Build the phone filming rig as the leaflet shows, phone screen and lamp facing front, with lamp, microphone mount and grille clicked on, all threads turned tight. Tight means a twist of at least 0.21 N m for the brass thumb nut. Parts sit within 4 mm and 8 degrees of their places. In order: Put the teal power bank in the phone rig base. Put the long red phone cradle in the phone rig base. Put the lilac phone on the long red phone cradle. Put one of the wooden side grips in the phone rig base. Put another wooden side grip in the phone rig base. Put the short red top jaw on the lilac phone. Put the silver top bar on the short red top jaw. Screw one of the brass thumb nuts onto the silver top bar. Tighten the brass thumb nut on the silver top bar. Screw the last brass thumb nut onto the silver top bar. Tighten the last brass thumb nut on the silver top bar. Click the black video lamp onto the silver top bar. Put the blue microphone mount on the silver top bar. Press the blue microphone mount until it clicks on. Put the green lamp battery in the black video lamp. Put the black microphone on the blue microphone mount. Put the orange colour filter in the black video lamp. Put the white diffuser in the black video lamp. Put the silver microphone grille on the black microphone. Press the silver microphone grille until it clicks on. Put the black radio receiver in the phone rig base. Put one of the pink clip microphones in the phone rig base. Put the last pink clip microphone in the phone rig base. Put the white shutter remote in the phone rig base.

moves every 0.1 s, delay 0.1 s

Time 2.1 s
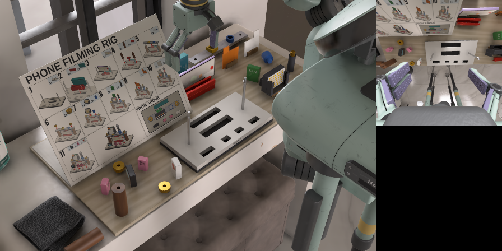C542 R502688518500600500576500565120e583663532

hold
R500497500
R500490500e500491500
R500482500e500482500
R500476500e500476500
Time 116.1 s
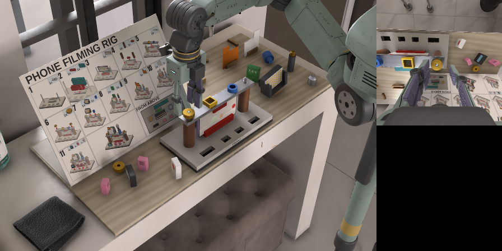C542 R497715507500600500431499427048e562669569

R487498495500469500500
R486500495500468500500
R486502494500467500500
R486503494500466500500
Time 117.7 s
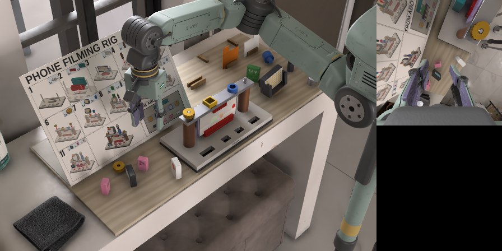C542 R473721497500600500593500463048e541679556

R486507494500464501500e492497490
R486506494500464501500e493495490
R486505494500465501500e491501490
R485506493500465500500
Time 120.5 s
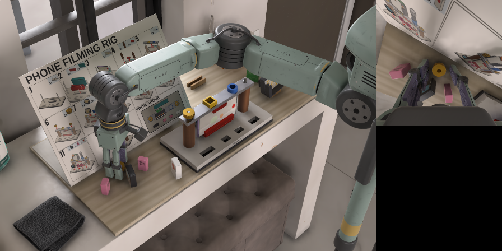C542 R453752489500600500530500595048e527696542

hold
hold
hold
hold
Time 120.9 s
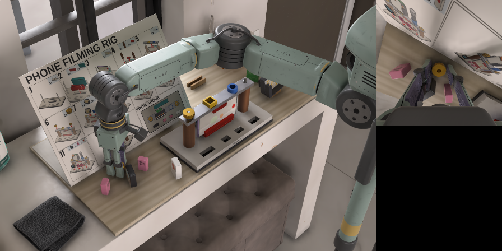C542 R453752489500600500530500595030e527697542

hold
hold
hold
hold
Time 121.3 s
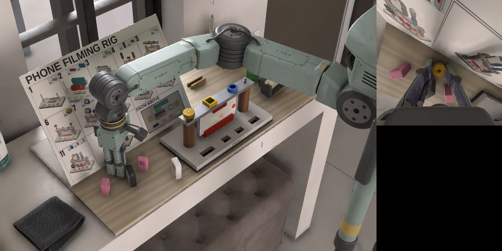C542 R453752489500600500530500595028e527697542

hold
R500483500
R500466500
R500451500
R502447501
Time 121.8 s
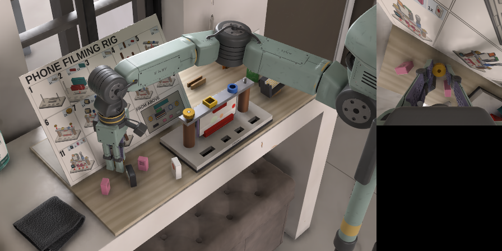C542 R453745490500600500530500595027e527693542

R506450504500499500500
R513457508500497500500
R521466514500496500500e518476517
R530476519500495500500e524478525
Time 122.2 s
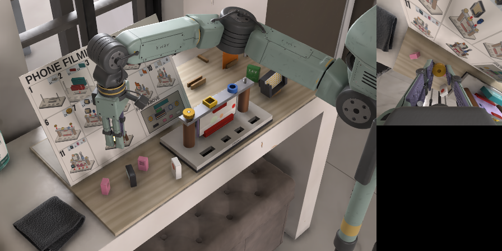C542 R456725491500600500528500596027e529683542

R538483525500493499500e530485533
R544489528500492499500
R547493530500492499500
R549494531500491499500
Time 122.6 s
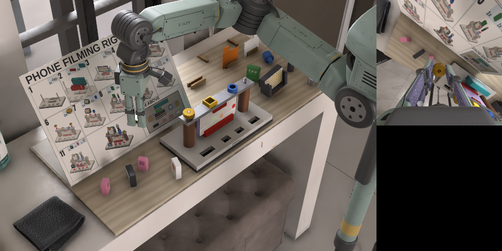C542 R470717500499600500519500598027e540677554

R547493531500491499500e545493533
R547493531500492499500e549487529
R548493531500492499500e550491527
R549494531499491499500
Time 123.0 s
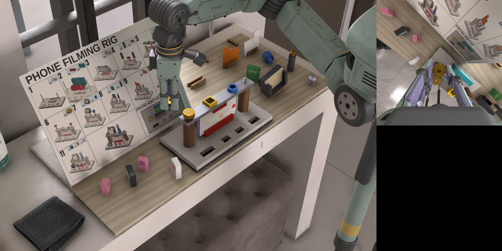C542 R490714513499600500507500600027e558674568

R548494531500491498500
R548494531500491499500e553499518
R548493531500492499500e560493514
R548493531500492499500e557499511
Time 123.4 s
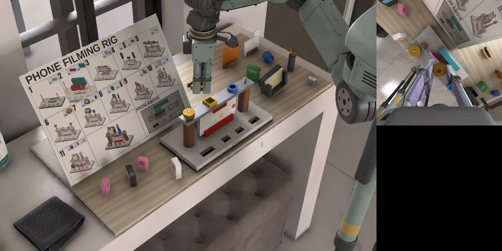C542 R509712525499600500495500600027e579674578

R547494530500492499500e553510510
R546496530500492499500e555508506
R540501526500493499500e553502501
R533507521500494499500e544504499
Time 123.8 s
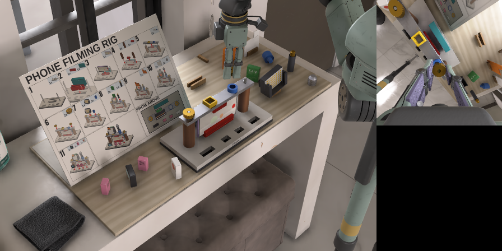C542 R529709538499600500484500599027e603676582

R518515512500496499500
R506519505
R500514500
hold
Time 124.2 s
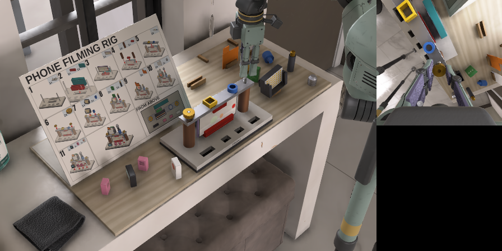C542 R538714543500600500478500597027e615679582

R500500500
hold
hold
R500502500
R501503500
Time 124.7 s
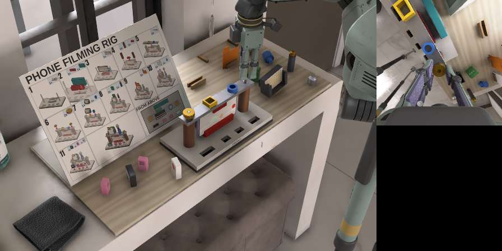C542 R537716543500600500478500598027e615680582

R501506501500500501500
R500508501
R500510500
R500511500
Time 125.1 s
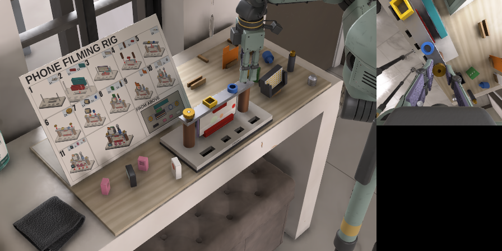C542 R538718543499600500478500598027e616681583

R500507500
hold
hold
R500501501500524500500
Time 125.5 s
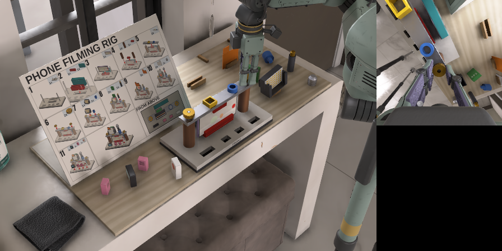C542 R538721543499600500478500598027e616683583

R500501501500548500500e509474491
R500501501500561499500
R500501501500563499500
R500500500500564500500e508472488
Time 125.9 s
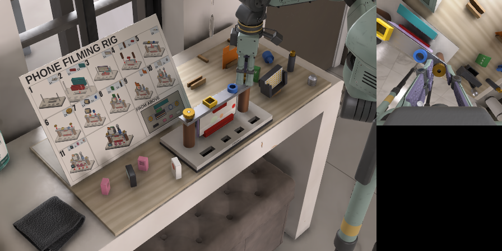C542 R538721543500600500529500596027e619675581

R500500500501563500500e505482492
R500500500501562500500e500495498
R500500500500561500500e498501500
R500500500500561500500e499498499
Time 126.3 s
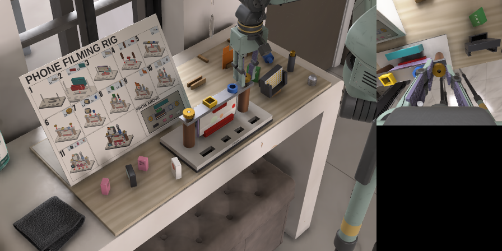C542 R538721543500600500593500537027e621668577

R500500500500562500500e499498499
R500500500500561500500e498502501
R499500501500561500500e499500500
R499500501500562500500e499499499
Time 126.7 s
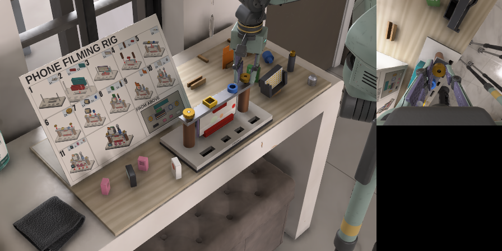C542 R538721543500600500589500454027e621668578

R499500501500563500500e499502501
R499500501500563500500e499502501
R499500501500561500500e500498499
R499500501500562500500e500500500
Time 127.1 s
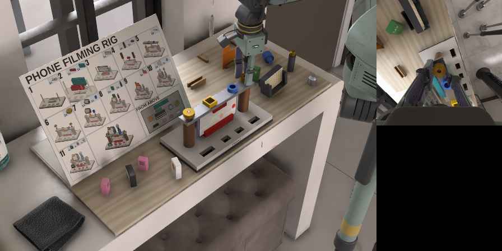C542 R538721543500600500522500402027e621668578

R499500501500561500500e500503502
R499500501500562500500e501500500
R500501501500561500500e501500500
R500501501500561500500e500503501
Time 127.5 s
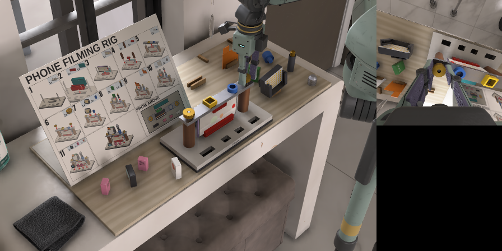C542 R538721543500600500439500421027e621668578

R500501501500562500500e501502501
R500501501500562500500e501499499
R500501501500561500500e500502501
R500501501500562500500e503494497
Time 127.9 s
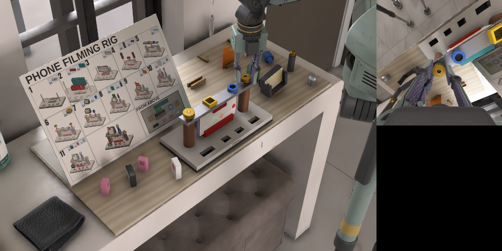C542 R538721543500600500400500495027e621668578

R500501501500558500500
R500500501500538500500
hold
hold
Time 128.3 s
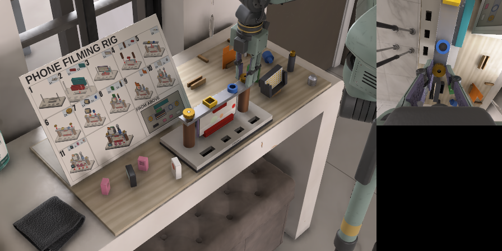C542 R538721543500600500424500565027e622663575

hold
R500501501500500500511
R500501501500496500500
R500500501500475500500e496517509
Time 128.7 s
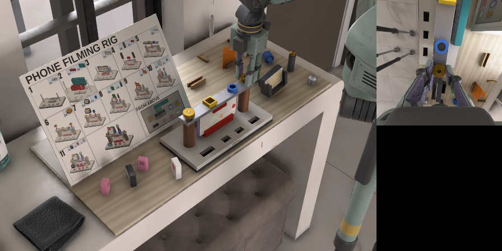C542 R538721543500600500425500566028e623663575

R500499500500452500500
R500500499500439500500
R500501500501437500500
R500501500500437500500e491521508
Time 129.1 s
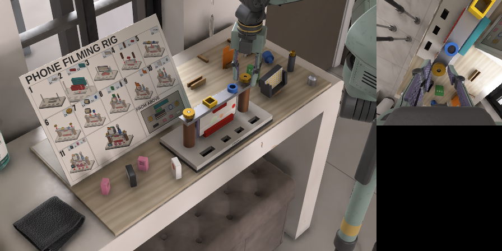C542 R538721544500600499401500517038e620672579

R500500500500438500500e495511504
R500500500500437500500e498503501
R501500500500437500500e500497499
R500500500500438500500e501496499
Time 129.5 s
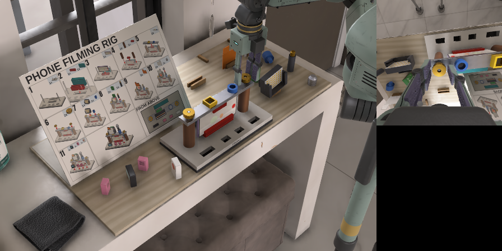C542 R538721543500600499425500433038e618678582

R500500500500438500500e499500500
R500500500500437500500e499500500
R500500500500437500500e499502501
R500499500500437500500e499499500
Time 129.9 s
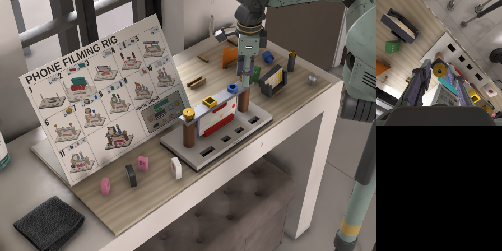C542 R538721543501600500505500400038e617678581

R500500500500437500500e501497499
R500500500500438500500e502496499
R500500500500438500500e500502501
R500500500500437500500e501502501
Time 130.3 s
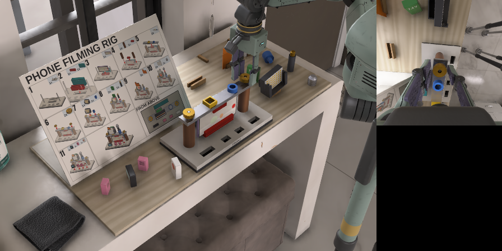C542 R538721543501600500581500441038e618677581

R500501500500437500500e500502500
R500500500500436500500e501500500
R500500500500437500500e502497499
R500500499500436500500e499503501
